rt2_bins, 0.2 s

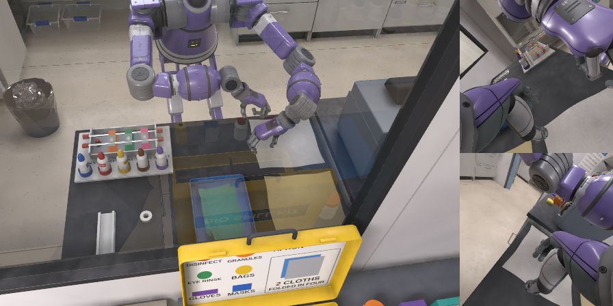R 423 145 87, 0 0 -100, 12 99 0, 50, tips 15 15 124, 24 79 126, 6 79 125, -10 40 66. L 578 134 86, 0 0 -100, 12 99 0, 50, tips 15 -14 124, 21 -79 125, 4 -79 126, -13 -80 121. Base. Camera 1454 -279 1169, -61 20 -76, 26 96 5

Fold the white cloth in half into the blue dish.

0 128 152 124 128 128 128 122 128 128 128 128 128 128 128 128 128 128 128 128 129 151 124 128 128 128 121 128 128 128 128 128 128 128 128 128 128 128 128 128 128 128
